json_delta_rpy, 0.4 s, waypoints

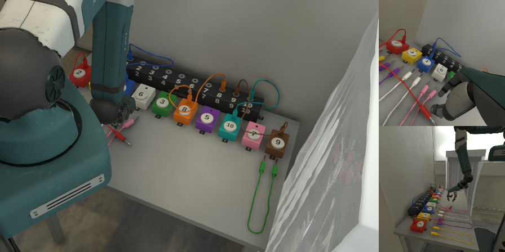R 343 267 808, -4 21 -98, 90 44 6, 11, tips 15 28 125, 15 65 125, 7 43 74. Base. Camera -12 -411 1653, 46 48 -75, 79 -60 9

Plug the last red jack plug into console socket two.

{"arm": {"position": {"x": -1.5, "y": 5.5, "z": -74.5}, "rotation": {"roll": -0.8, "pitch": 0.3, "yaw": 1.1}, "thumb": {"thumb_x": -0.1, "thumb_y": -0.2, "thumb_z": -0.1}, "index": {"index_x": -0.1, "index_y": -0.2, "index_z": 0.0}, "middle": {"middle_x": 0.0, "middle_y": 0.0, "middle_z": 0.1}}, "base": {"forward": 0.1, "left": 0.0, "turn_left": 0.0}}
